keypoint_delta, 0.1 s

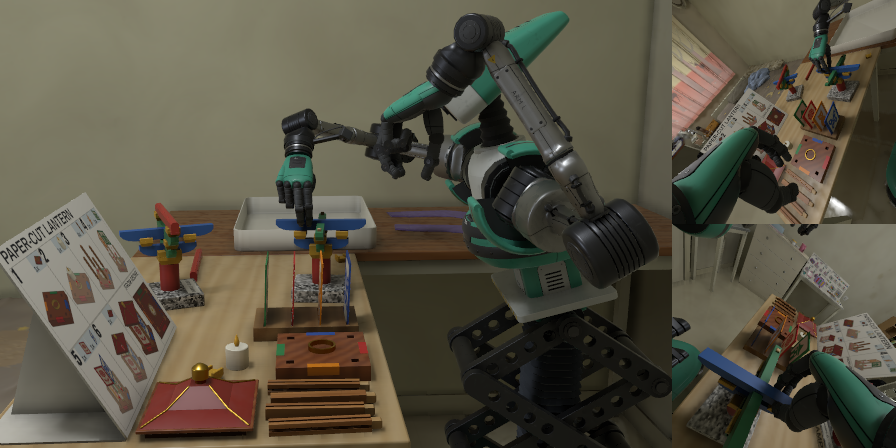R -66 331 1535, 3 100 -3, -6 -2 -100, 11, tips 15 32 124, 24 57 126, 7 58 125, -9 38 58, -21 40 52. L 112 162 1099, 0 100 1, 86 0 -51, 30, tips 15 -24 124, 23 -69 126, 6 -69 125, -10 -40 66, -21 -39 60. Base. Camera 498, 0 22 98, 100 0 0

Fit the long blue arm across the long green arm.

R500504500499500489500501511t502519494i498490496m499492496r500500500l500500500 L500500500496500502504500498t500500500r500501499l500500500 B500500500
